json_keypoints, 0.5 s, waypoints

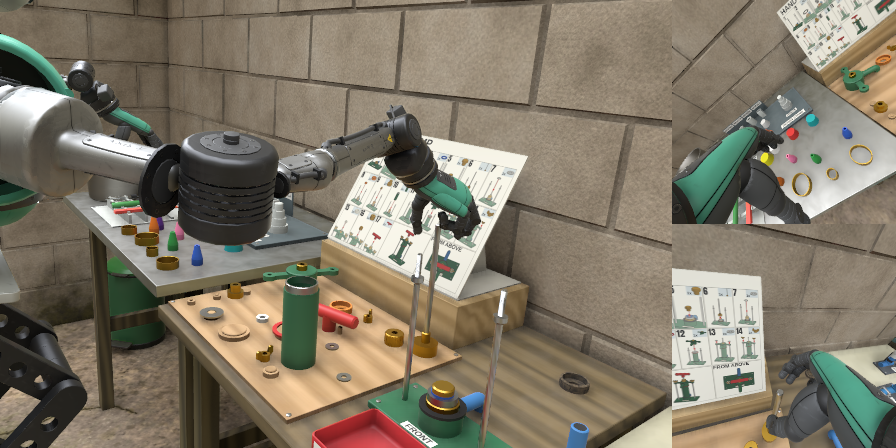R 681 -315 237, 26 38 -89, 84 -55 2, 53, tips 15 13 124, 24 81 125, 6 81 125, -10 40 66, -21 39 59. L 384 349 242, 0 0 -100, -100 0 0, 96, tips 15 12 123, 21 -106 124, 4 -106 125, -12 -107 122, -28 -104 102. Camera -24 -956 501, 58 77 -27, 81 -59 6
{"right": {"points": [649.3, -359.7, 343.3, 650.5, -294.6, 236.1, 711.3, -334.4, 237.3], "thumb": [14.9, 12.9, 124.4], "index": [23.7, 80.7, 125.3], "middle": [6.2, 80.6, 125.5], "ring": [-9.7, 40.2, 66.3], "little": [-21.5, 39.5, 59.2]}, "left": {"points": [383.9, 348.8, 361.6, 325.8, 348.7, 241.6, 441.8, 348.8, 241.5], "thumb": [15.1, 12.0, 123.1], "index": [21.1, -105.7, 124.2], "middle": [4.0, -106.2, 125.3], "ring": [-12.5, -106.9, 121.5], "little": [-28.1, -104.4, 102.2]}}

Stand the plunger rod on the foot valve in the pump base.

{"right": {"points": [649.1, -359.7, 142.0, 650.3, -294.6, 34.8, 711.3, -334.5, 36.0], "thumb": [14.8, 12.3, 124.4], "index": [23.7, 81.2, 125.4], "middle": [6.2, 81.1, 125.5], "ring": [-9.8, 40.8, 66.0], "little": [-20.9, 39.6, 58.6]}, "left": {"points": [384.1, 348.7, 361.3, 326.0, 348.6, 241.4, 442.0, 348.8, 241.3]}}
